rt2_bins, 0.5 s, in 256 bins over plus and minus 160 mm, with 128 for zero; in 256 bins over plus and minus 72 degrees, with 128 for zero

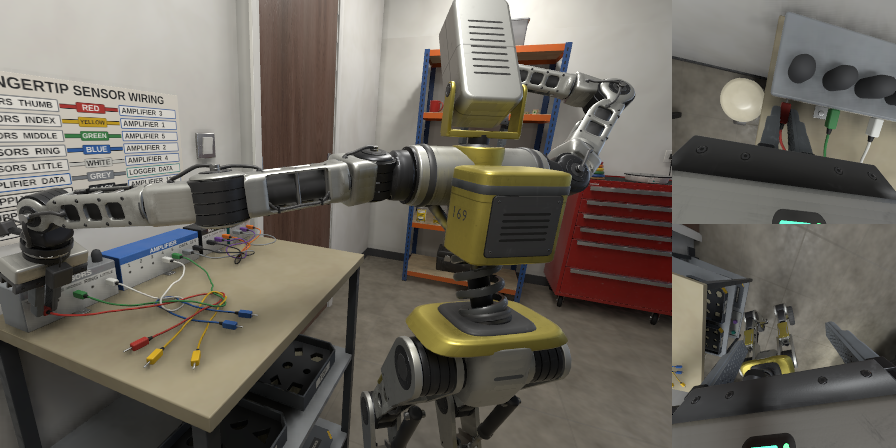R 290 -181 352, 0 0 -100, 0 -100 0, 110. L 58 836 53, 20 30 -93, 83 -55 0, 12. Base. Camera -596 425 388, 94 -20 -27, -20 -98 4

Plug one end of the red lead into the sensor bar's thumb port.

0 128 128 128 128 128 128 0 133 134 128 128 128 128 255 128 128 128
